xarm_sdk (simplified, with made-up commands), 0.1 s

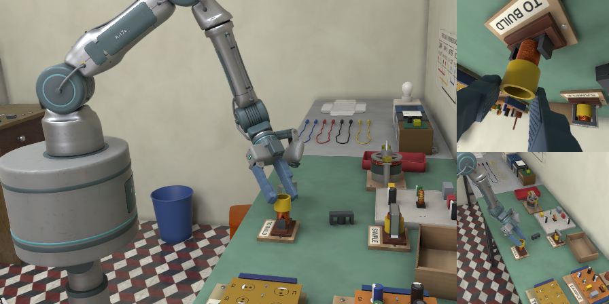R 569 -238 100, 22 -71 -67, 95 30 0, 40. Camera 294 -1305 540, 11 95 -28, 99 -14 -6
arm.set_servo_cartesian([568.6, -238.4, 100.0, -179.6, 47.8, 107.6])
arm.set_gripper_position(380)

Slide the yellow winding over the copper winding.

arm.set_servo_cartesian([568.4, -238.2, 96.8, -179.6, 47.8, 107.6])
arm.set_gripper_position(278)
